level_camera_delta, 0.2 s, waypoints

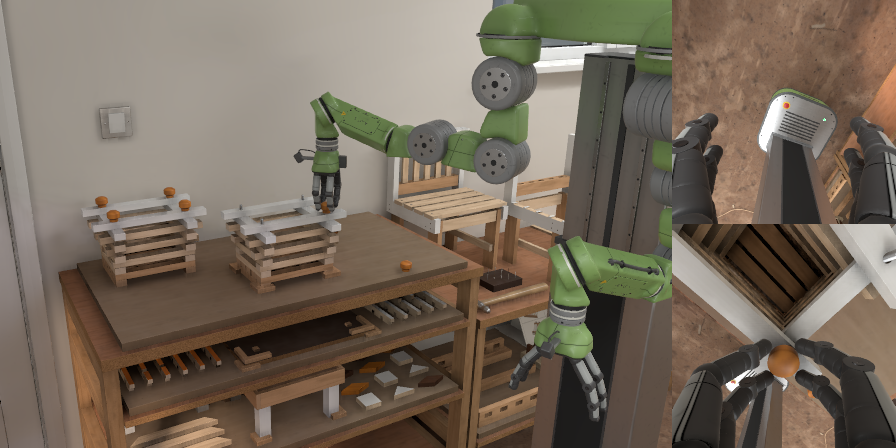R -21 543 1735, 0 100 0, 24 0 97, 22, tips 19 -19 147, 18 19 147, -18 19 147, -18 -19 147. L 401 681 1047, 0 100 0, -77 0 64, 126, tips 18 74 147, 18 -74 147, -18 -74 147, -18 74 147. Base. Camera 770, 0 33 95, 100 -1 0

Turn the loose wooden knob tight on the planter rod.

R500500501500501500499t500503500i500497500m500497500r500503500 L500500500500501500500 B500500500
